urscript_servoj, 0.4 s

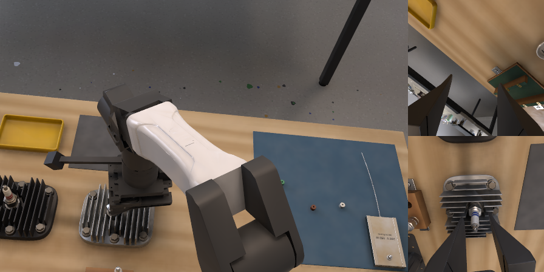R joints 36 -4 122 62 90 113, 250 -113 64, 1 1 -100, 97 23 1, 40. L joints -17 -17 123 48 72 15, 328 316 120, 49 -17 -85, -36 85 -38, 75. Camera -124 -212 832, 57 -5 -82, 9 -99 12
servoj([0.6221, -0.0784, 2.1242, 1.0878, 1.5698, 1.9643]) # right
rq_move(118) # right
servoj([-0.2987, -0.2918, 2.1403, 0.8343, 1.2560, 0.2575]) # left
rq_move(0) # left

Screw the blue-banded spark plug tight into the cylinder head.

servoj([0.6221, -0.0928, 2.0694, 1.1565, 1.5698, 1.9643]) # right
